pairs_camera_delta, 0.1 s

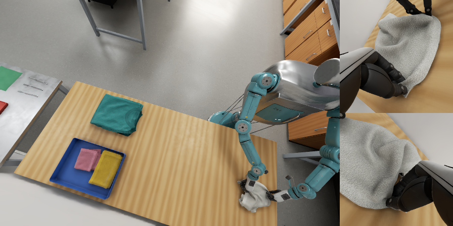R 540 527 989, -7 39 92, -24 89 -39, 1, tips 15 34 126, 20 51 126, 5 51 126. L 726 591 979, -9 38 92, 84 -46 27, 3, tips 15 -33 126, 22 -53 126, 4 -51 126. Base. Camera 1887, 7 -36 -93

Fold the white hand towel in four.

R: position x=-1 y=-1 z=+0 rotation rx=+0.1 ry=+0.0 rz=+0.1 grip=-1 thumb thumb_x=+1 thumb_y=+19 thumb_z=-6 index index_x=-1 index_y=-11 index_z=-4 middle middle_x=+0 middle_y=-5 middle_z=-2 | L: position x=+1 y=+0 z=+0 rotation rx=+0.0 ry=-0.2 rz=-0.5 grip=-3 thumb thumb_x=+2 thumb_y=-22 thumb_z=-7 index index_x=-1 index_y=+11 index_z=-5 middle middle_x=+0 middle_y=+6 middle_z=-3 | base forward=+0 left=+0 turn_left=+0.0
